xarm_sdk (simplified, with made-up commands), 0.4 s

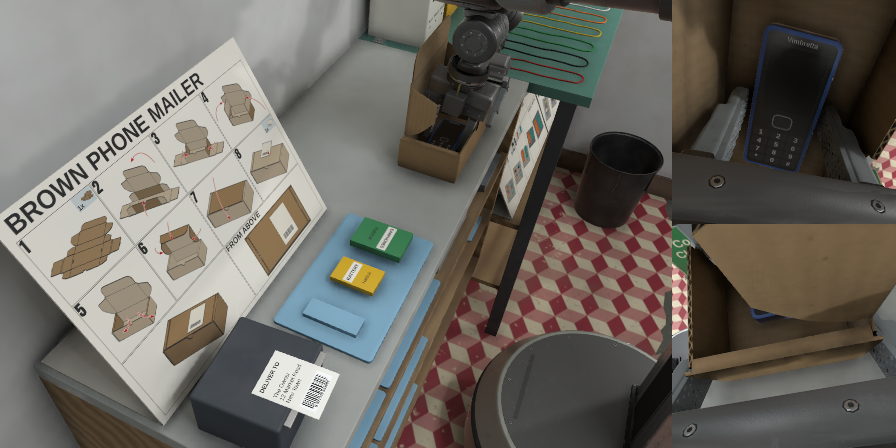R 473 -94 875, 2 73 -68, 100 -2 0, 105. L 475 -13 869, 12 -1 -99, -99 3 -12, 55. Base. Camera 281 895 1524, 29 -65 -70, -90 -43 2
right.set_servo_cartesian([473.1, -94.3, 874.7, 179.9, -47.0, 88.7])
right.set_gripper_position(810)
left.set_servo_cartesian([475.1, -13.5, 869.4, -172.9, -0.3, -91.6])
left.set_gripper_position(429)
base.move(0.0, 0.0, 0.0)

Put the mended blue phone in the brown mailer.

right.set_servo_cartesian([474.0, -94.3, 875.2, 180.1, -46.9, 88.3])
right.set_gripper_position(747)
left.set_servo_cartesian([457.3, -6.6, 930.2, -172.9, -0.2, -91.6])
left.set_gripper_position(431)
